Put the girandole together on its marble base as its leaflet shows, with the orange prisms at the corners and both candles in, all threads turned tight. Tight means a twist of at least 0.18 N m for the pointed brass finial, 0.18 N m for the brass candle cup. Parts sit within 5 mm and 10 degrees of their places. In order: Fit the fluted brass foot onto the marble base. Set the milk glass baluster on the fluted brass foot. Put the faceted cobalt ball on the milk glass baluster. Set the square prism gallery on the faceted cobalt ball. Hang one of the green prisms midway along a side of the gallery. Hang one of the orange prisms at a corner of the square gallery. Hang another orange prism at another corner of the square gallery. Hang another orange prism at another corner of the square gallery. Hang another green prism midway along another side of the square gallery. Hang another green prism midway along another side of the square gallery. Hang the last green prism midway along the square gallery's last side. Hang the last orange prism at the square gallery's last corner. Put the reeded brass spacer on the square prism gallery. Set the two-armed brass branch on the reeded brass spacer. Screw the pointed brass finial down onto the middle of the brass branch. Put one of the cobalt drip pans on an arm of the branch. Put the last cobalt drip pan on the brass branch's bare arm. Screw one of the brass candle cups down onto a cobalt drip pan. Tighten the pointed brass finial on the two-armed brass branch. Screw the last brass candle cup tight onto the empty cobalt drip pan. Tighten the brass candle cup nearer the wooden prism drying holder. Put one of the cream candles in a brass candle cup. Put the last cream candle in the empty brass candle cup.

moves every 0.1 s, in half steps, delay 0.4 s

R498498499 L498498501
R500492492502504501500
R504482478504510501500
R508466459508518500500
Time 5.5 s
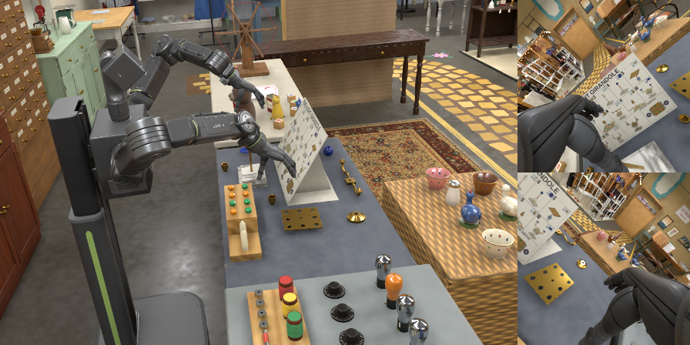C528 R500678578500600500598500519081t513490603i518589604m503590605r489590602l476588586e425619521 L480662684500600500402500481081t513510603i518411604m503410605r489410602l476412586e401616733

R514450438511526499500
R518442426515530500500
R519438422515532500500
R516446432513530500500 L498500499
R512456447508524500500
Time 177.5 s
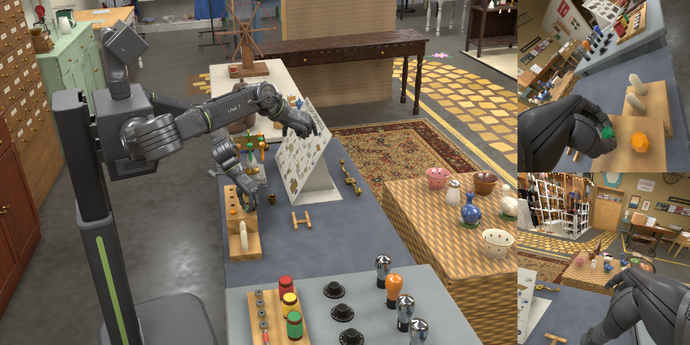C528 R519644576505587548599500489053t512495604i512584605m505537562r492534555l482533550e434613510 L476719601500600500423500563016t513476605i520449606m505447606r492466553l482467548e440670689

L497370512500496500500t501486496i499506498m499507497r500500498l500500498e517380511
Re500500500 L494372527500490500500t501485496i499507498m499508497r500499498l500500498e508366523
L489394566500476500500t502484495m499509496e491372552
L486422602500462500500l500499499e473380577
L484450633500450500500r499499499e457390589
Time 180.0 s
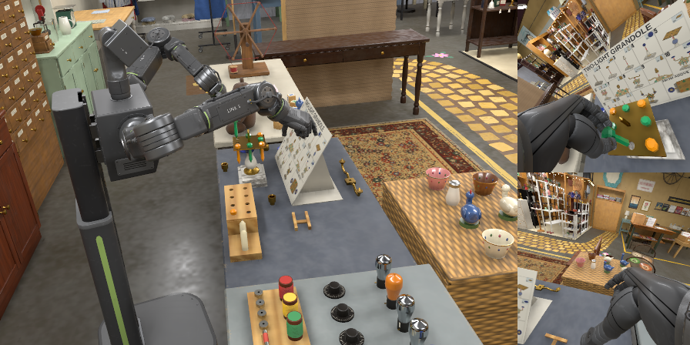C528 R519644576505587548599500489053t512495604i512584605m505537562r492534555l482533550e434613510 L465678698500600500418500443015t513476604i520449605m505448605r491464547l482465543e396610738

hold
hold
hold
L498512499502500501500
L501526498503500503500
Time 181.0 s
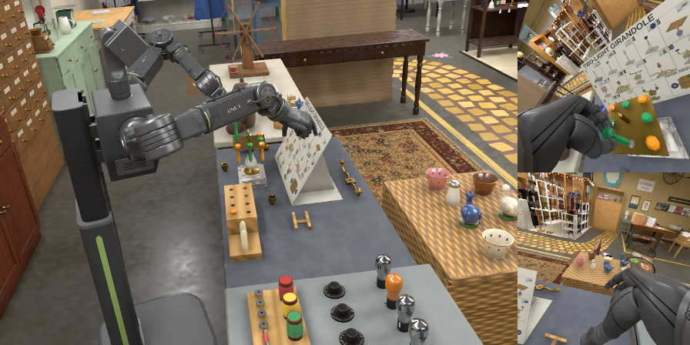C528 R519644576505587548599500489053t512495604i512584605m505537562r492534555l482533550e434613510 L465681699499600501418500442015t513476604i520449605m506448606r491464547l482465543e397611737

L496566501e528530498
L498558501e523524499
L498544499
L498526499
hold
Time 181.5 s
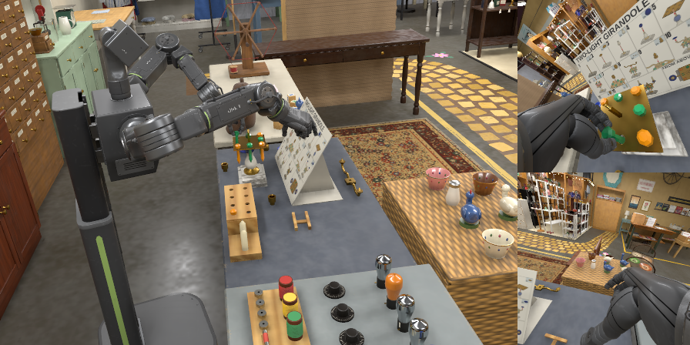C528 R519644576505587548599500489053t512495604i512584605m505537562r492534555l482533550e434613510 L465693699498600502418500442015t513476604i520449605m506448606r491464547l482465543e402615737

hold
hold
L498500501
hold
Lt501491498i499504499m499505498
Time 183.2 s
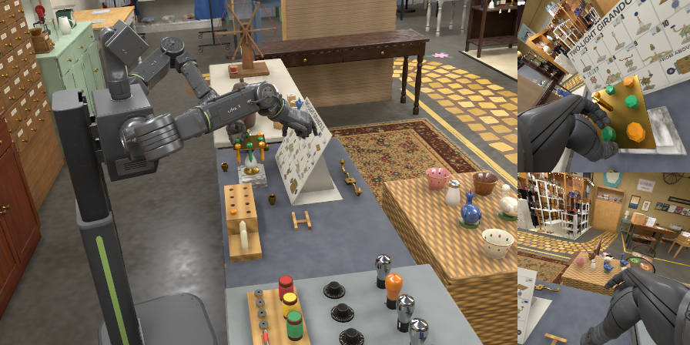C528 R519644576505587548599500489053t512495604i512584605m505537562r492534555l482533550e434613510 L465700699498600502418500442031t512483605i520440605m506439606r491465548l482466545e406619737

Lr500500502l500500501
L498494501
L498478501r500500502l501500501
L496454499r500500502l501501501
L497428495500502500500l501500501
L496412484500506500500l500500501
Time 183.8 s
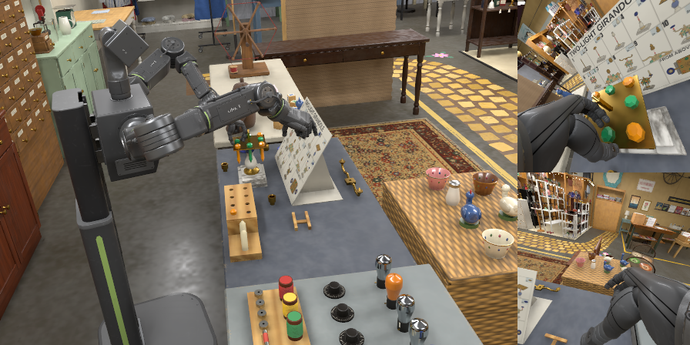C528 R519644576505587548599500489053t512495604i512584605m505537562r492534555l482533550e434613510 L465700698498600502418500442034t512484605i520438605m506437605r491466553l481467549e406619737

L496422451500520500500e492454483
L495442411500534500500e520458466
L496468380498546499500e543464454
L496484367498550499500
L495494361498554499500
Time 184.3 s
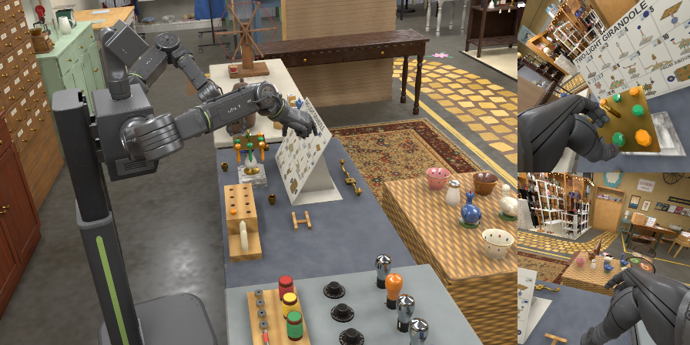C528 R519644576505587548599500489053t512495604i512584605m505537562r492534555l482533550e434613510 L465691698499600502418500443034t512484605i520438605m506437605r491466555l482467550e402615737

L494498358498554499500
L492500358498554499500e570490433
L492500358498554499500e567492428
L493500356496554499500e564494425
L495500357496556501500e561500422
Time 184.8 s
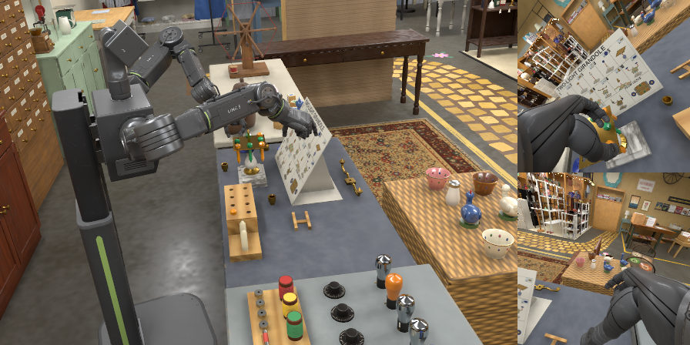C528 R519645576505587548599500489053t512495604i512584605m505537562r492534555l482533550e434613510 L465684673499600502404500472034t512484605i520438605m506437605r491466555l482467550e409608729

L493500356496556501500e559504421
L494500358498556501500e556506418
L494500358496556499500e552510415
L494504358496554499500
L493518360496552499500
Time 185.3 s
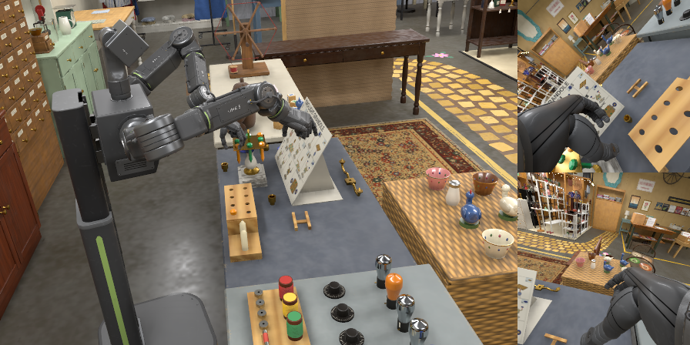C528 R519644576505587548599500489053t512495604i512584605m505537562r492534555l482533550e434613510 L464684645500600502400500508034t512484605i520438605m506437605r491466555l482467550e423606714

L494534367498550499500
L493562383498546499500e557584427
L494586400496540499500e558626451
L496602428496528499500e552652474
L497606453496518499500e538658486
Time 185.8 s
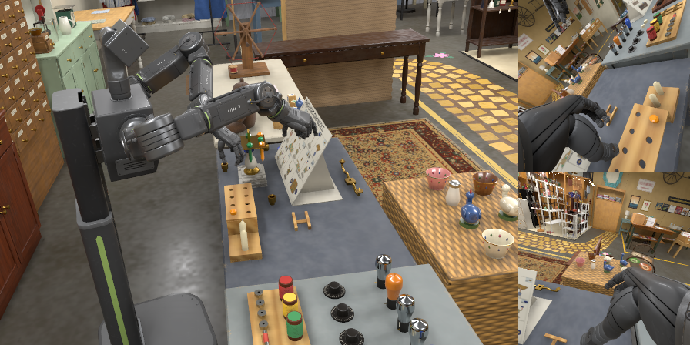C528 R519644576505587548599500489053t512495604i512584605m505537562r492534555l482533550e434613510 L464684620500600501409499541034t512484605i520438605m506437605r491466555l482467550e434608697

L497592476498510499500e521638498
L495572488e512614503
L495546494e503576505
hold
hold
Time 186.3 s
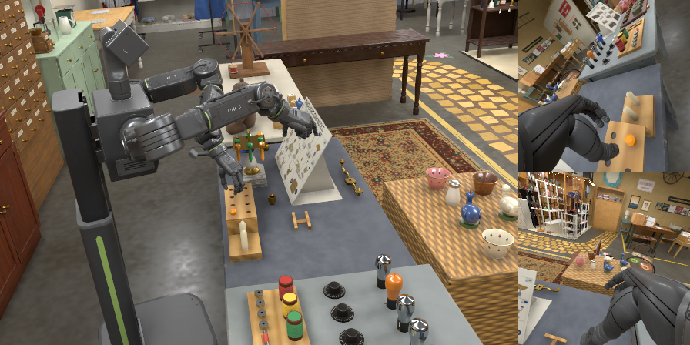C528 R519645576505587548599500489053t512495604i512584605m505537562r492534555l482533550e434613510 L464700601500600501422499562034t512484605i520438605m506437605r491466555l482467550e444630687

hold
hold
hold
L498520501e498530506
L498542501e495562503
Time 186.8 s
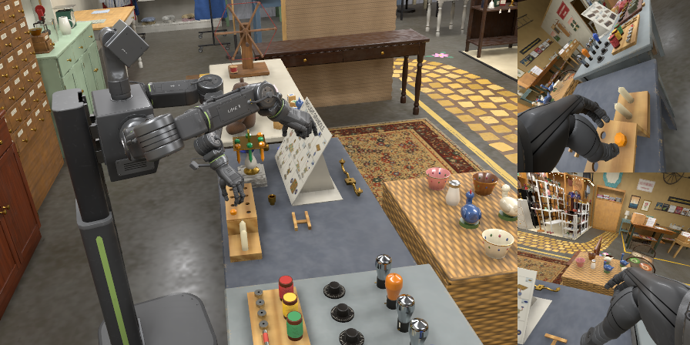C528 R519644576505587548599500489053t512495604i512584605m505537562r492534555l482533550e434613510 L463710599500600500423500564034t512484605i520438605m506437605r491466555l482467550e445644687

L497554503e491582510
L497554503e488582505
L498538501e490558505
hold
hold
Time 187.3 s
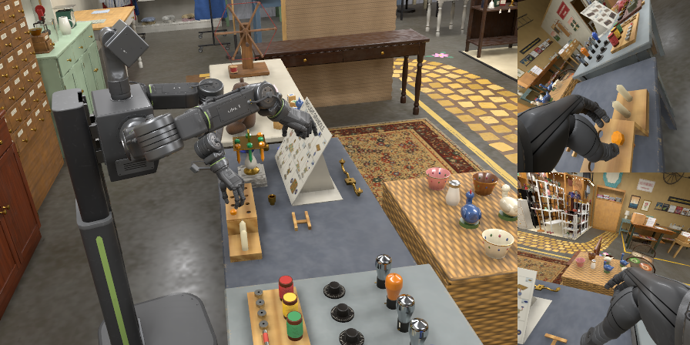C528 R519644576505587548599500489053t512495604i512584605m505537562r492534555l482533550e434613510 L463714599500600500423500564034t512484605i520438605m506437605r491466555l482467550e445648688

hold
hold
Lt500496500i500503500m500502501
Lt500494500i500506500m500505501
Lt500494500m500505500
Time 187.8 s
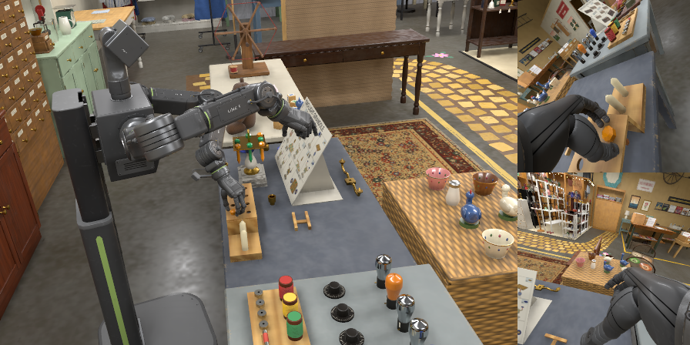C528 R519644576505587548599500489053t512495604i512584605m505537562r492534555l482533550e434613510 L463720599500600500423500564034t512484605i520438605m506437605r491466555l482467550e443659689

Lt500494500i500506500m500506500
Lt500495500i500506500m500506500
Lt500495500i500506500m500506500
Lt500499500i500501500m500506500
Lt501494498i499503499m500502498
Lt501488496i499505498m499504497r500500498l501500498
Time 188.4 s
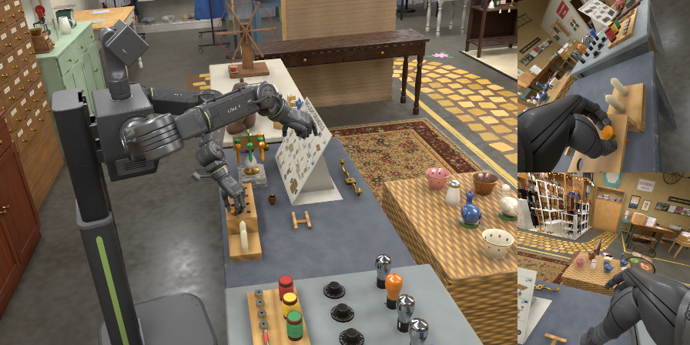C528 R519644576505587548599500489053t512495604i512584605m505537562r492534555l482533550e434613510 L463720599500600500423500564020t513477605i520445606m506444606r491466555l482467550e443659689

Lt502482494i499508497m499506496
L498496501m499507497r500500497
L498476501l500500498e498504506
L498452501t501487496i498507498m500506498r500500498e497506510
L498424501t501490497i498506498m500505498r500500498l500500498e499498512
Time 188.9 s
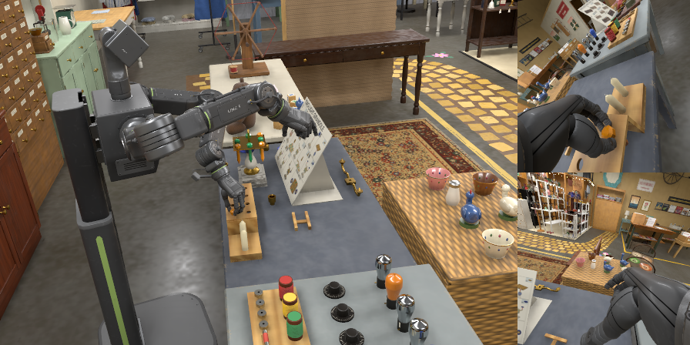C528 R519644576505587548599500489053t512495604i512584605m505537562r492534555l482533550e434613510 L463720599500600500423500564016t513475605i520447606m505446605r491466554l482467549e443659689

L498402501r500500498l501500498
L498388501t501488497r500500498
L498380501t501486496m500506498r500500498l500499498e510422503
L498372501t501485496i499507498m500507498r500499498l500500498e510398503
L496366505t502484495i499508498r500499498l500500498e503380505
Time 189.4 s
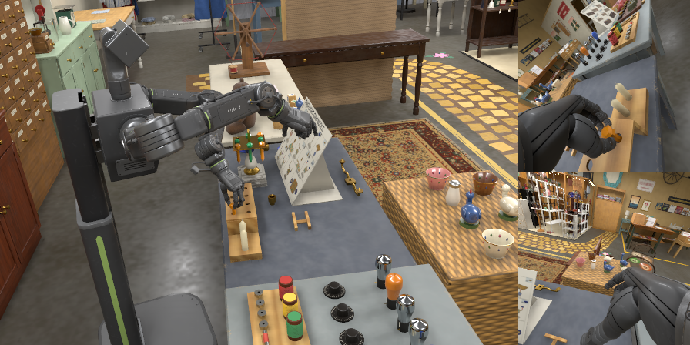C528 R519644576505587548599500489053t512495604i512584605m505537562r492534555l482533550e434613510 L463712599500600500423500564016t512475604i520447605m505446605r492466551l482467547e443659690

L495374530l500499499e491390531
L496388563t502485495r500499499l500499499e474392559
L498414599m500508497e459420594
L498440625e446448618
L498462639e435476629
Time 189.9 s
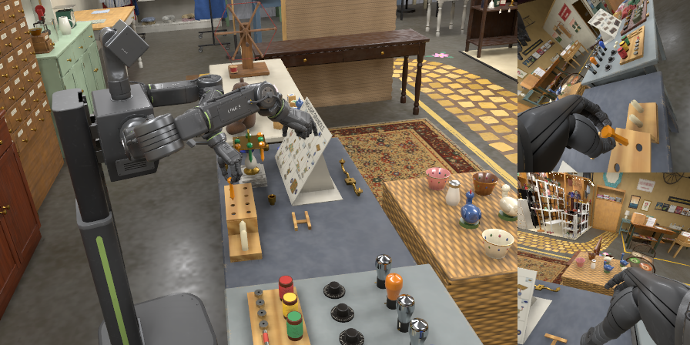C528 R519644576505587548599500489053t512495604i512584605m505537562r492534555l482533550e434613510 L464688600500600500423500564015t512475604i520447605m505446606r492465548l482466544e444644691

L498478648
L499488650
L499494650
L499498652
L499500652
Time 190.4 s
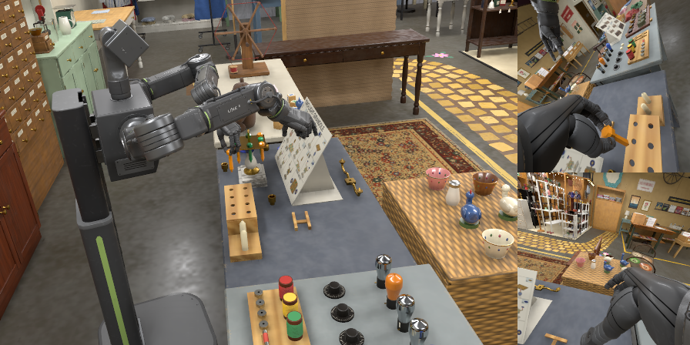C528 R519644576505587548599500489053t512495604i512584605m505537562r492534555l482533550e434613510 L464674618500600500423500564015t512475604i520447606m506446606r492465548l482465543e437629708

L497502651
L497502651
L499502652
L499502652
L498502654
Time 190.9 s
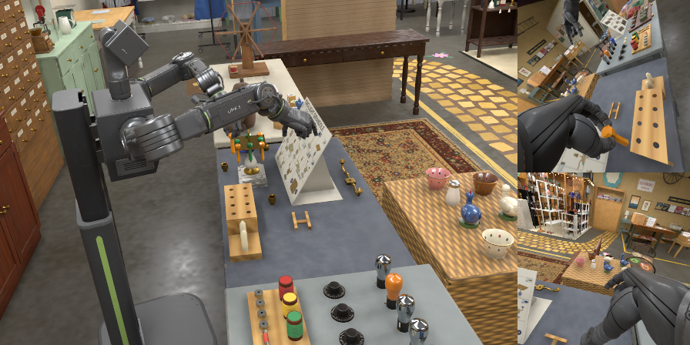C528 R519644576505587548599500489053t512495604i512584605m505537562r492534555l482533550e434613510 L464672647500600500423501564015t512475604i520447606m506446606r492465548l482465543e418632732

L498500654
L499500652
L498504648
L498516633
L497528614
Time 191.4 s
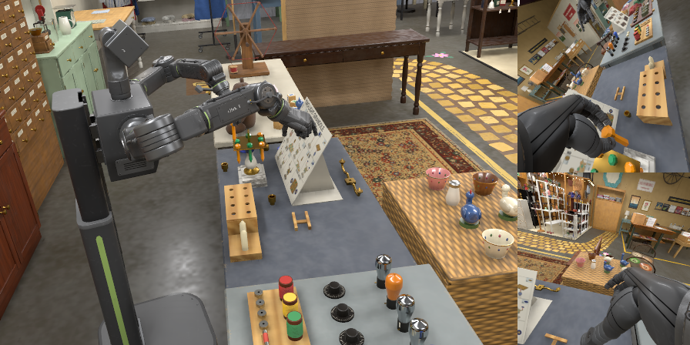C528 R519644576505587548599500489053t512495604i512584605m505537562r492534555l482533550e434613510 L464672680500600500423500564015t512474604i520447606m506446606r492465548l482465543e395638746

L498540579
L497544545
L496534520
Lt501490497i499506498m499506497r500499499e495500503
hold
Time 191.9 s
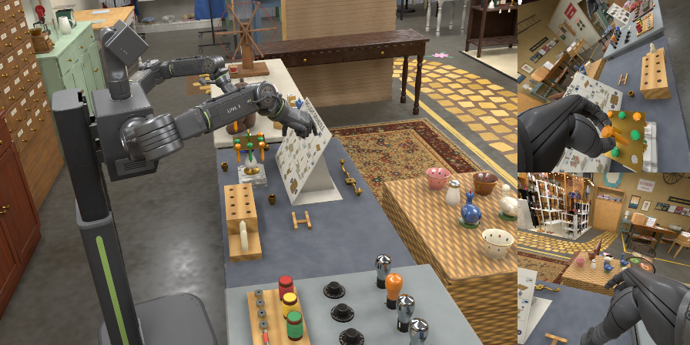C528 R519644576505587548599500489053t512495604i512584605m505537562r492534555l482533550e434613510 L464675706500600500423500564015t512474604i520447606m506446606r492465548l482465543e380642750

Lm500506498
Lt502489497m500505498
hold
hold
hold
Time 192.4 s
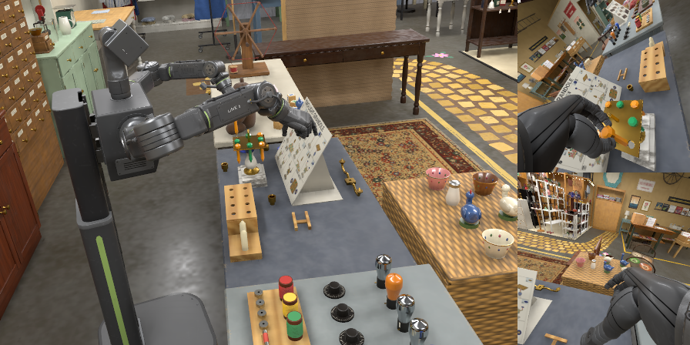C528 R519644576505587548599500489053t512495604i512584605m505537562r492534555l482533550e434613510 L464680710500600500423500564016t512475604i520448605m505447605r492464547l482465543e377643750

L499498498
hold
hold
hold
L498512499498500501500
L499526502495500503500
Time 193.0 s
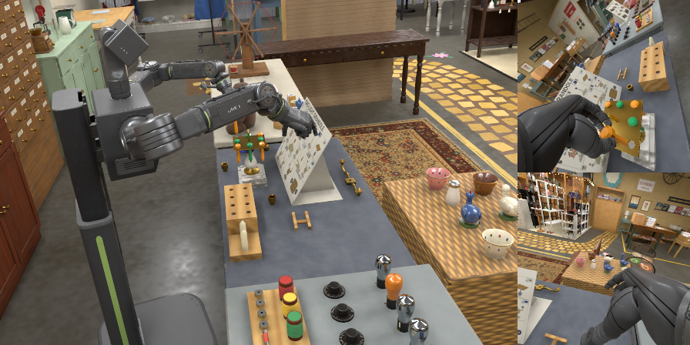C528 R519644576505587548599500489053t512495604i512584605m505537562r492534555l482533550e434613510 L464680710500600500423500564016t512475604i520448605m505447605r492464547l482465543e377643750

L499536502494500505500
L499540502
L498548499
L496556499
L496564499
L496564499501500498500
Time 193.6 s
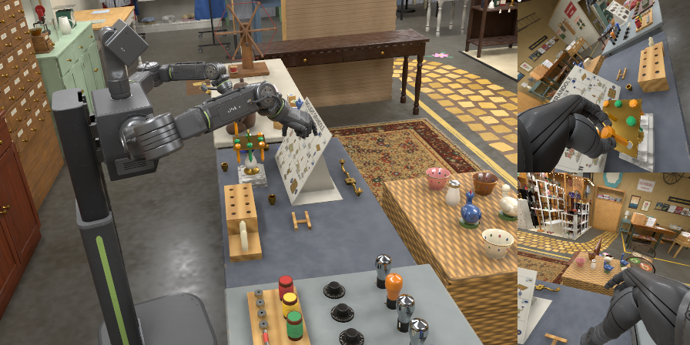C528 R519644576505587548599500489053t512495604i512584605m505537562r492534555l482533550e434613510 L464683710499600498423500564016t512475604i520448605m505447605r492464547l482465543e377644750

L498556499
L498544499
L498528499
hold
hold
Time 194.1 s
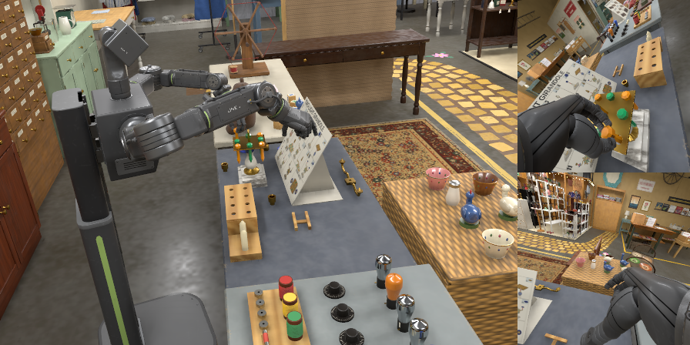C528 R519644576505587548599500489053t512495604i512584605m505537562r492534555l482533550e434613510 L464694710498600498423500564016t512475604i520448605m505447605r492464547l482465543e378648750

hold
hold
Lt501491498i499504499m500503499
Lt500497500i500501500m500501500
Lt500501500i500499500m500499500
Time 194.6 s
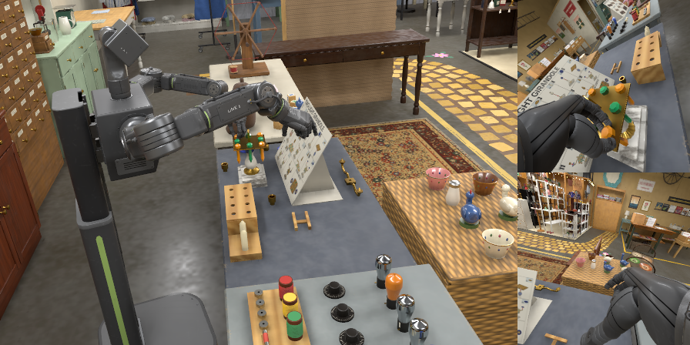C528 R519644576505587548599500489053t512495604i512584605m505537562r492534555l482533550e434613510 L464700710498600498423500564016t512475604i520448605m505447605r492464547l482465543e378649750

Lt500501500i500499500m500499500
Lt500502500i500498500m500498500
Lt500502500i500498500m500498500
Lt500505500i500494500m500495500r500501501l500500501
L498500499t500509500i500489500m500490500l501502502
Lr500502505l500501504
Lt501505500r500501504l500501503
hold
Lr500500502l500500501
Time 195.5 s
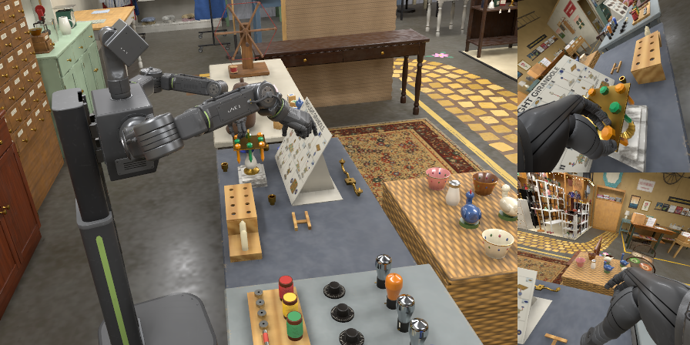C528 R519644576505587548599500489053t512495604i512584605m505537562r492534555l482533550e434613510 L464700710498600498423500564023t512479605i520444606m505443605r492464547l482465543e378649750

Ll500500501
Lr500500502l500500501
Ll500500501
Lr500500503l501500503
L498494501
L498476501l500500501
L502458507500498500500
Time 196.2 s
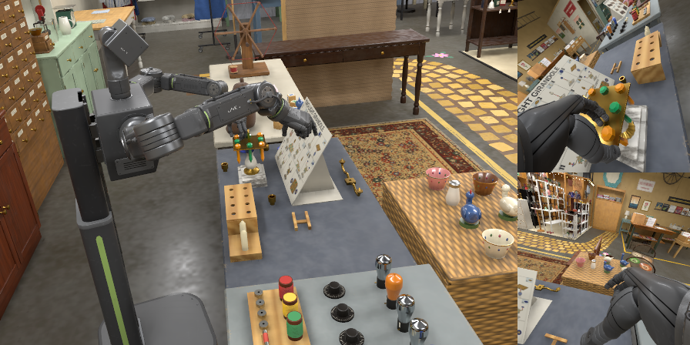C528 R519644576505587548599500489053t512495604i512584605m505537562r492534555l482533550e434613510 L464700710498600498423500564040t513487605i520434606m505434605r492466553l482467547e378650750

L515458534500486500500e504480501
L531468565500472500500
L547488595502460501500
L556504615502454499500
L560516622502450499500
L562520627502448499500
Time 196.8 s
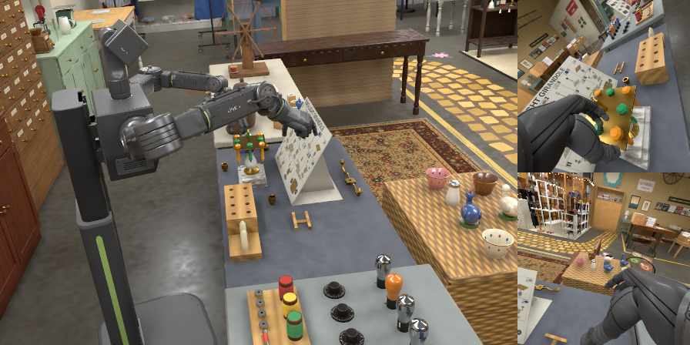C528 R519644576505587548599500489053t512495604i512584605m505537562r492534555l482533550e434613510 L465695713498600498421500561040t513487605i520434606m505434605r492466556l482467550e377648750

L562522627502448499500
L562528627504448499500
L560540622505448497500
L556556615505452497500
L548580600504458499500e565528478
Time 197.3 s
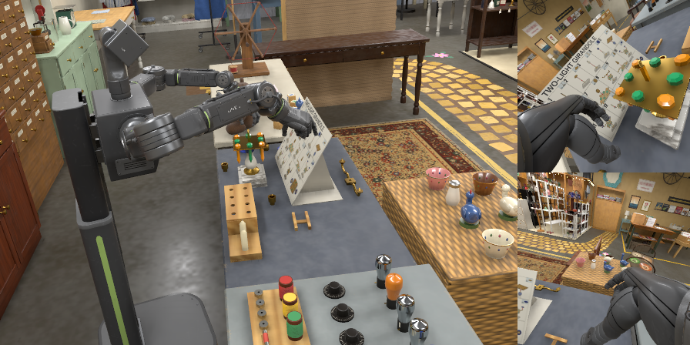C528 R519644576505587548599500489053t512495604i512584605m505537562r492534555l482533550e434613510 L475696733499600497407500536040t513487605i520434606m505434605r492466556l482467550e381648750

L540600583504464499500e564538473
L528612560504474499500e559546471
L517612541504482499500e548554471
L508598523e539548474
L503576511502494499500
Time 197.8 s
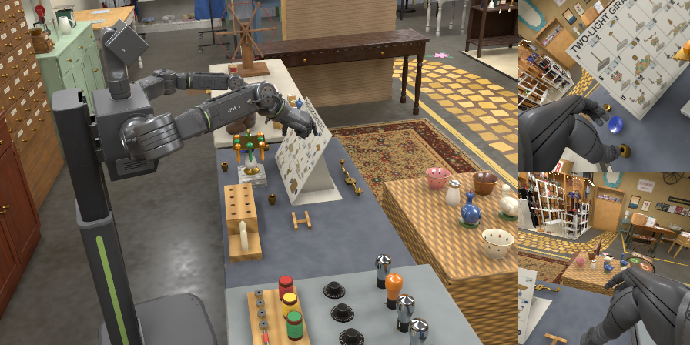C528 R519644576505587548599500489053t512495604i512584605m505537562r492534555l482533550e434613510 L487705756499600498400499504040t513487605i520434606m505434605r492466556l482467550e392651747

L501548504
hold
hold
hold
hold
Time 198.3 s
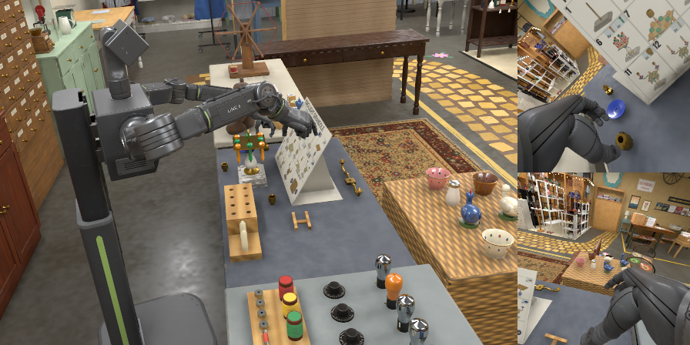C528 R519644576505587548599500489053t512495604i512584605m505537562r492534555l482533550e434613510 L491726765499600499400499491040t513487605i520434606m505434605r492466556l482467550e401660742

hold
L497520497
L495540496
L495554496
L497552497
L497538497
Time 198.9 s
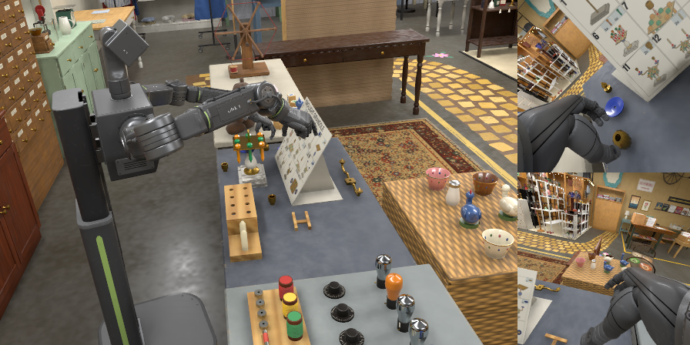C528 R519644576505587548599500489053t512495604i512584605m505537562r492534555l482533550e434613510 L492728765500600500400500491040t513487605i520434606m505434605r492466556l482467550e402661741

hold
hold
hold
hold
Lt500497500i500504500m500503500
